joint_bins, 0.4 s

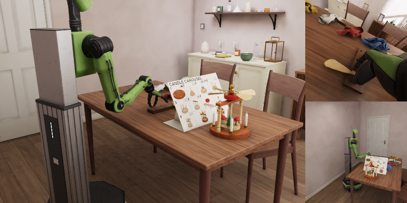R joints 8 0 105 -77 18, 523 -145 46, 0 18 -98, 97 -24 -5, 62, tips 23 31 123, 21 63 126, 4 153 102, -18 144 98. Torso joints 698. Base. Camera -974 -1356 672, 74 60 -30, 62 -78 -2

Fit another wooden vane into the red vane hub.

128 128 127 129 128 185 128 118 129 128 125 128 128 128 128 128 128 128 128 128 128 128
